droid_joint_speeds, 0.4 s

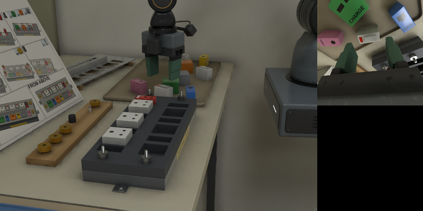R joints -7 22 117 1 41 126, 452 48 78, -1 1 -100, -87 49 1, 56. Torso joints 475. Base. Camera 345 1098 381, 11 -93 -35, -99 -11 -1

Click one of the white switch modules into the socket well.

[0.02, 0.05, 0.03, 0.02, -0.10, -0.03, 0.41, 0.000, 0.000, 0.000, 0.000]
